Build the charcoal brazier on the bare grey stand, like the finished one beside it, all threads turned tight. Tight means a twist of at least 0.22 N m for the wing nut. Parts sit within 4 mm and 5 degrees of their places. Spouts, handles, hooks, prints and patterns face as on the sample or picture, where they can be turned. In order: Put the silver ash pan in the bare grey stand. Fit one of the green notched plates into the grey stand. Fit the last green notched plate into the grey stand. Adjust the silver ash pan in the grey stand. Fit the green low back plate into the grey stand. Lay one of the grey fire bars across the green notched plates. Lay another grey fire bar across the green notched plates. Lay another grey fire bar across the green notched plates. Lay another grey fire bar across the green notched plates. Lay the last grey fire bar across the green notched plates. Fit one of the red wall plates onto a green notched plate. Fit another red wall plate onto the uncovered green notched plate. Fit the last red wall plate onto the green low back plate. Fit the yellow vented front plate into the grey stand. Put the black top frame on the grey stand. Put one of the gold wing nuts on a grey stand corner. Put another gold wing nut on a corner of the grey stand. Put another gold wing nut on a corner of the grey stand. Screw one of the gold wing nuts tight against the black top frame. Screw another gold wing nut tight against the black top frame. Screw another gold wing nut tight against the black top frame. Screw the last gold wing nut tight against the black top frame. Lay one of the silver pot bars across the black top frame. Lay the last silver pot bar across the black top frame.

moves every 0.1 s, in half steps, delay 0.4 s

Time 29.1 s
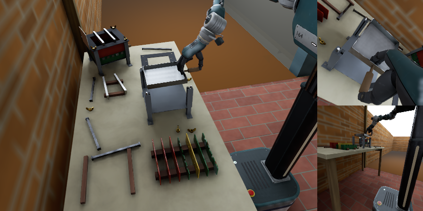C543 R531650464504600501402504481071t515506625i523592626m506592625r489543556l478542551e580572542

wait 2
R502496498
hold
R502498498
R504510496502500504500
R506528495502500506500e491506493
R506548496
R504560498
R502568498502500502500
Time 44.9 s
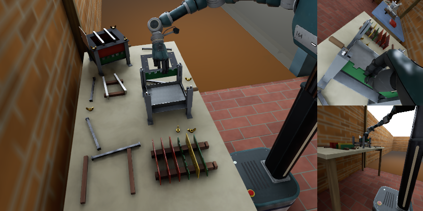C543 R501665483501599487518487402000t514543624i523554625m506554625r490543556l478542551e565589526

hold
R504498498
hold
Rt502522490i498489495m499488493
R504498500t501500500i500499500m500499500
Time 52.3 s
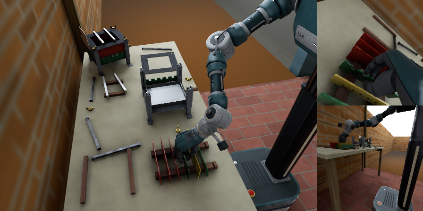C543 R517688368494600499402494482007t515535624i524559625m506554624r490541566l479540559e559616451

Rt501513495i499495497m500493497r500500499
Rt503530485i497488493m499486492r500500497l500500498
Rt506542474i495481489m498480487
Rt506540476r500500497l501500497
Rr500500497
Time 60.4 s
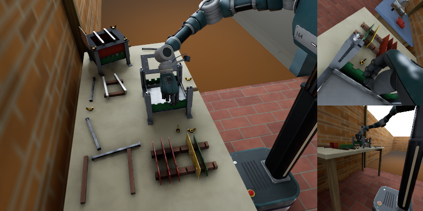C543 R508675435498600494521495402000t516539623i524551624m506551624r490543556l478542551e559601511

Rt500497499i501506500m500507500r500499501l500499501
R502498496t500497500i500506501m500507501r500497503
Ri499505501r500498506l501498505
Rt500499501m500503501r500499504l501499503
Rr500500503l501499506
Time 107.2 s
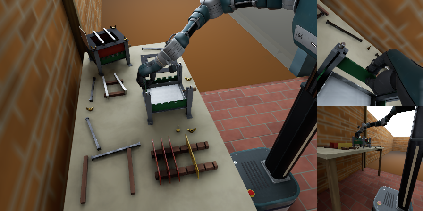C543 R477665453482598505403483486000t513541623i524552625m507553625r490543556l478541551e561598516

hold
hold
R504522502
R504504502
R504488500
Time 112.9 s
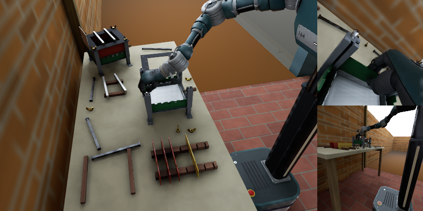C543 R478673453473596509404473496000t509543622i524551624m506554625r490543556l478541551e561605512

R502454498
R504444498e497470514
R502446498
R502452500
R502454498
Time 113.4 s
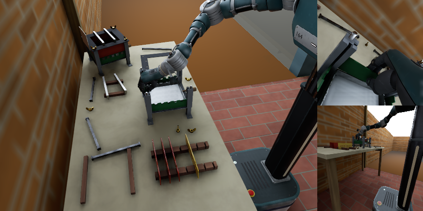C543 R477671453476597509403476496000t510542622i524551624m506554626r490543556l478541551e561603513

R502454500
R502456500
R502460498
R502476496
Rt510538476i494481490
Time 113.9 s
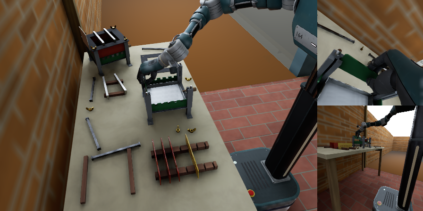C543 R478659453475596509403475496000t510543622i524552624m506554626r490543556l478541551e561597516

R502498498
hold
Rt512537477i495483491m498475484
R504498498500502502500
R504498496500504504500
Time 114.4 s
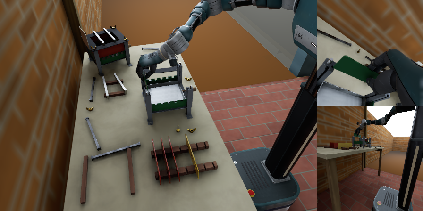C543 R478651453475596509403476496000t509543622i524551624m506555626r490543556l478541551e561594518

R504498496500504506500t513537478i495485492m497474483
R504498496500504506500
R506498498502506506500
R506498496502506506500
R504498496500506506500
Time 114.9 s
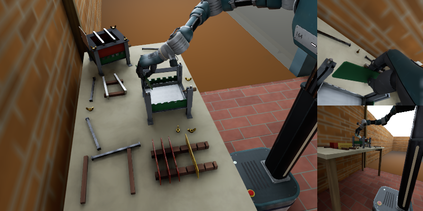C543 R478651453474596509403474497000t508544621i524549624m507556627r490543556l478541551e561595518

R504498496500504506500t513537477i495486493m497473482e498498498
R504498498500504506500
R504496498502506506500
R506498498502506504500t514537477i497484491
R504498496500506506500
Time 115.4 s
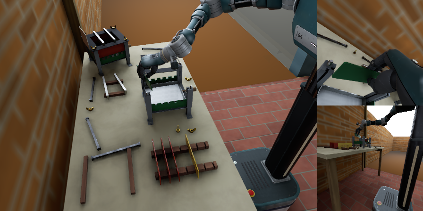C543 R478651453469595510405469502000t508544622i524549624m507556627r490543556l478541551e561597517

R504494498
R504488498502502504500
R504490498502502502500
Ri497485493m498472481
hold
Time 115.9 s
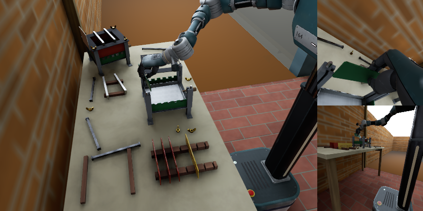C543 R478651453465593512407464506000t507544621i522549624m506556627r490543556l478541551e560597516

hold
R502496498500502502500
R502496498500506504500
R502498496500508504500
R502498496500506504500
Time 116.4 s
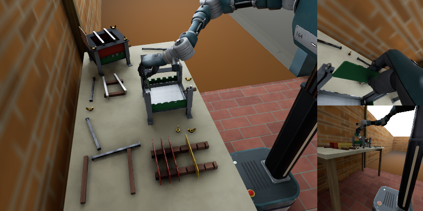C543 R479650453464592513407463507000t507544621i522550624m506556627r490543556l478541551e560597516

R502498498500506504500t515537478i497485492m498472480
R502498500502508504500
R502498498502508504500
R502498496500506504500t515537477i495488494
R502498498500506504500
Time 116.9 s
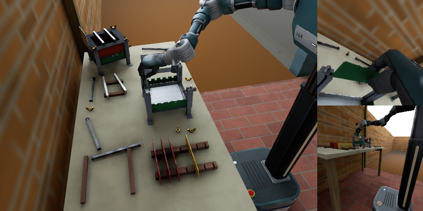C543 R478650452462591514409460512000t507544621i522550624m506556627r490543556l478541551e560598514

R500498498500506504500
R500498498500506504500i497485492
R502500498500506504500
hold
R502500498502502500500
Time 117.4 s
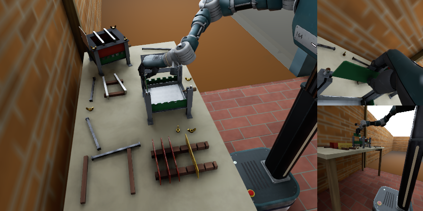C543 R478650453460590516411457517000t508544622i523550624m506556627r490543556l478541551e559600512

R502498498
hold
hold
R504496496500498498500i499484492m498471479
R502498496498496496500
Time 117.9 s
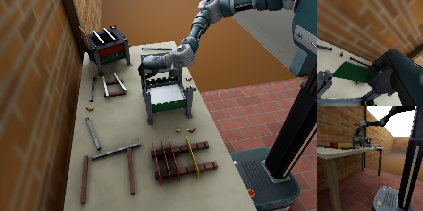C543 R478651453459589518413455521000t507544622i520550624m506556627r490543556l478541551e559601511

R502502496
R502508498500498498500i497486493
R502512496
R502514496i496488494m498471478
R504514498t515537477i495492496
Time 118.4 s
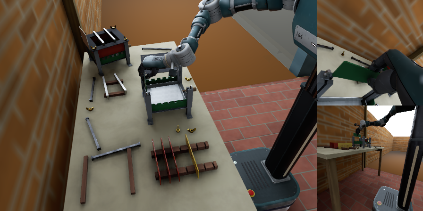C543 R478651452460590517412457520000t508544622i522550624m506556627r490543556l478541551e559601511

R504514500
R502508498t516537477i496488494m498470478
hold
hold
Ri500483491
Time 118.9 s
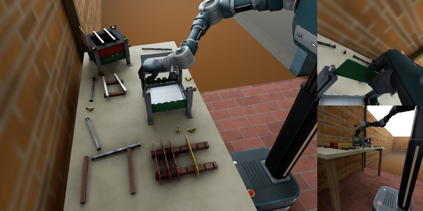C543 R478655452461590517411458519000t508544622i524550624m506556627r490543556l478541551e559602510

R502496498
R504486498e496490500
R504476496i498486493e494482502
R502470496e496484504
R502470500i497489495
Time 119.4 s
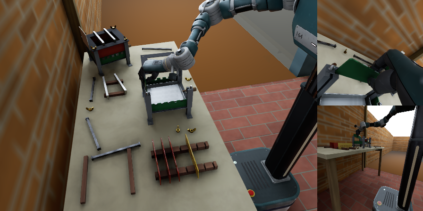C543 R478655452461590517411458519000t507544622i520550624m506556627r490543556l478541551e559603510

R502470500i495494497m498470477
R504474498
R504484498i495490495
Ri494486493m498471478
hold
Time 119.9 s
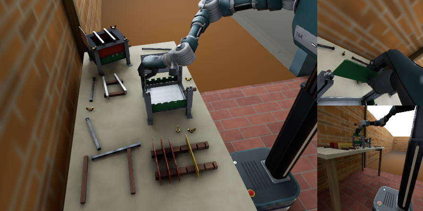C543 R478649452461590517411458519000t509544622i527549624m506556627r490543556l478541551e559600511

Rt514536477i494484492
R502498498i496482492
R502498498500498500500t514536478i497481491
R502498498500496498500
R504498498502494496500i496483492
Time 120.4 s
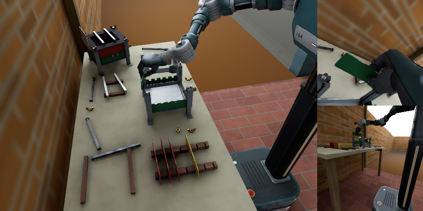C543 R478647452461590517411458519000t510544622i523553625m506555626r490543556l478541551e558598512

R504496498502494496500t512537477i494486493
R504496496502494498500i495484492
R504496496502494498500i498479490
R504498498502494498500
R502498498502494498500t512536478i500477488m498473480
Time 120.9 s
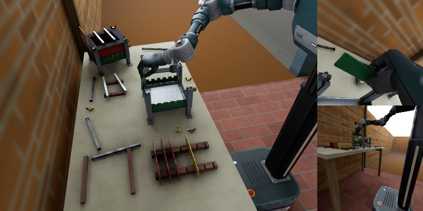C543 R478647452462591516410460516000t511544622i522553625m506555626r490543556l478541551e559598512

R502498498502494496500t510537478i496481491m498472480
R504496498502494496500i496483492
R504496496502494498500
R504498496502494498500t509537477i494487494
R504498498502494498500
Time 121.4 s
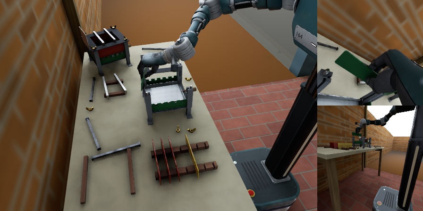C543 R478647452463592516408461510000t513543623i524553626m506554626r490543556l478541551e559597513

R504498500502494498500
R502498498502494496500i496482491m498473480
R502498496502494496500
R504498496502494498500
R504498498502494498500t508537477i495485493
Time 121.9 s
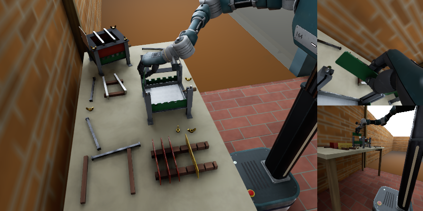C543 R479647452465592516407464504000t512543623i523554626m506554626r490543556l478541551e559596515

R504498498502494498500
R504500498502496498500
R504508498502498498500
R502514498
R502512498
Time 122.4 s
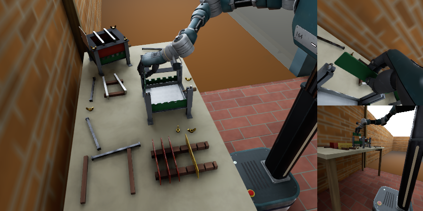C543 R479647451466593516406466499000t512543623i526553625m506554626r490543556l478541551e560595516

hold
hold
hold
R502482498
R504468500e499480508
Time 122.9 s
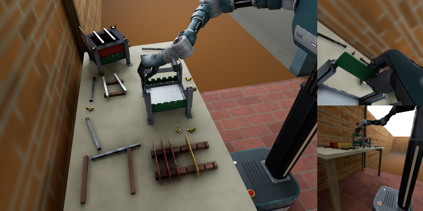C543 R479650452467593516406467497000t512543623i526553625m506554626r490543556l478541551e560596515

R516464505500498500500t507537478m498473481
R531470509
R557482513498496498500
R577494516496494496500
R589502517498494496500e536494549
R591502517498494496500e536488547
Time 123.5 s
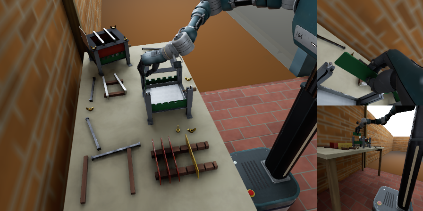C543 R480645452467593516406467496000t512543623i526553625m506554626r490543556l478541551e560593517

R591500515498494496500
R589500517498494496500
R589502515496494494500
R587502515496496494500
R571504514498496496500
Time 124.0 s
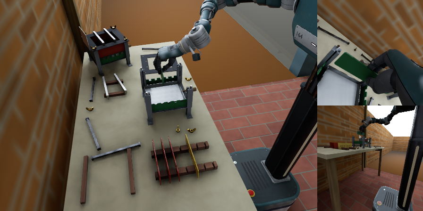C543 R499644456469594512405470492000t511543623i526553625m506554626r490543556l478541551e568591529

R552506508
R528506502
hold
hold
Rt506537477
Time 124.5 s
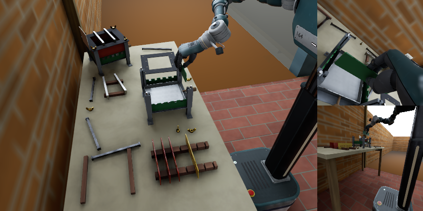C543 R521645461472596508404473488000t511543623i526553625m506554626r490543556l478541551e579591539

R502498498
R502506498502502500500
R502514498502504502500e493500493
R502518496e495504494
R502514496
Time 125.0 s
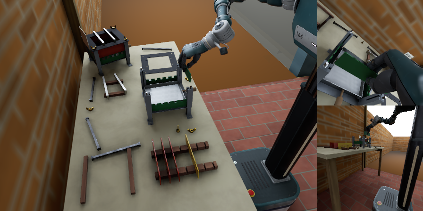C543 R525646462472596508404474488000t511543623i526553625m506554626r490543556l478541551e581591540

R502514498
R502514500
R502516498
R504514498
R504514498
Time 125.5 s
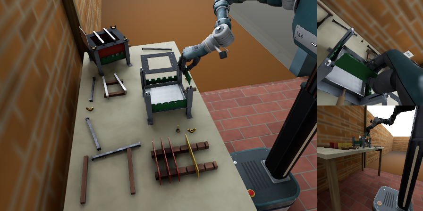C543 R524650461472595510404473489000t511543622i526553625m506554626r490543556l478541551e579592539

R502514498
R502508498
hold
R502500500
hold
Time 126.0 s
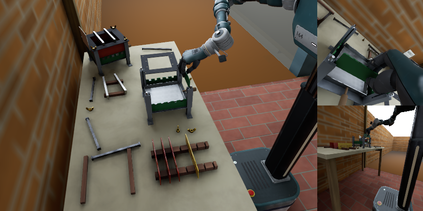C543 R525654462472595510404473489000t511543622i526553625m506554626r490543556l478541551e579594538

hold
R502496500498502500500t506536478m498474482
R502494500496502500500
R502494500496500500500
R502496500496500500500
R502496500496500500500
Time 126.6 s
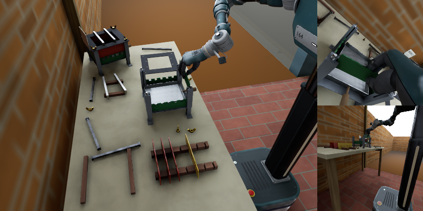C543 R525655461472595510404473489000t511543622i526553625m506554626r490543556l478541551e579595538

R502494500494500500500
hold
R502494498496500500500
R502494496496500500500
R502492496496500500500
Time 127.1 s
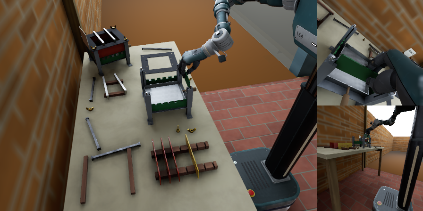C543 R525654461472596507404473491000t511543622i526553625m506554626r490543556l478541551e580594539

R502492498496500502500
R502494498496500502500
R504500498496500500500
R504506498
R502510498
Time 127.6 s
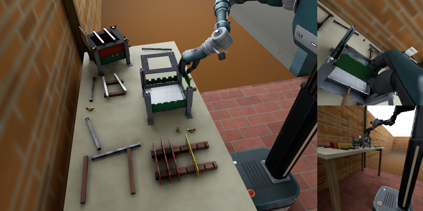C543 R525654462473596503404473492000t511543622i526553625m506554626r490543556l478541551e581593540

R502512498
R502508498
hold
hold
hold
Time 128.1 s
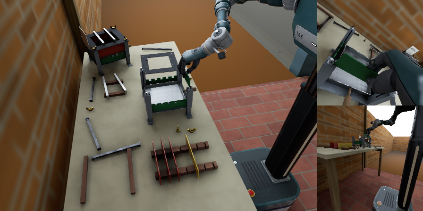C543 R525654462473596501404473493000t511543622i526553625m506554626r490543556l478541551e582594541

hold
R502498498502498502500
R502498496504500502500
R504500496504500500500
R504500496504500500500
R502498498504500502500
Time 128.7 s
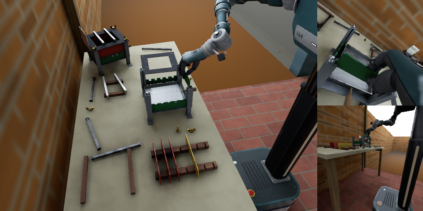C543 R524656462473596501404473493000t511543622i526553625m506554626r490543556l478541551e582594540

R502498498504500502500
R504500498504500500500
R502506498504500500500
R502512498
R504516498
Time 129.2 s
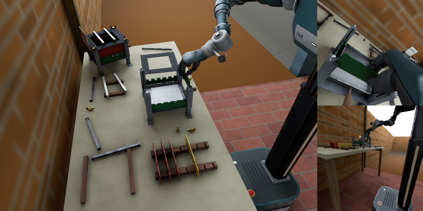C543 R525656461471596504404472492000t511543622i526553625m506554626r490543556l478541551e581595539

R504516496t505536478i494484493
hold
R502502498
Ri496482491m498474483
hold
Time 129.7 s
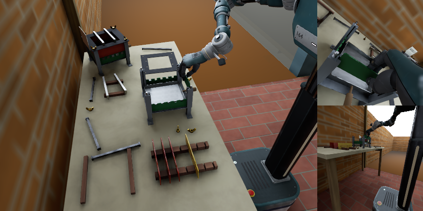C543 R525659461471596506404472492000t511543622i525553625m506554626r490543556l478541551e581596538

R502500498e498494500
R502514498502500500500i495484492e494500496
R504526496502500502500
R504532496
R502528498
